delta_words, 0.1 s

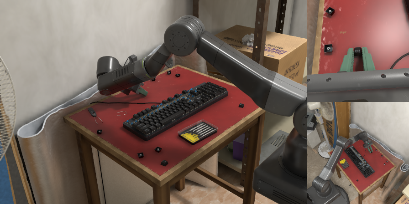R -78 694 1313, 51 71 48, 69 0 -72, 17. Base. Camera 710, -2 49 87, 100 5 0

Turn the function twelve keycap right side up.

R right 0 tipaway 0 open 10 B500500500
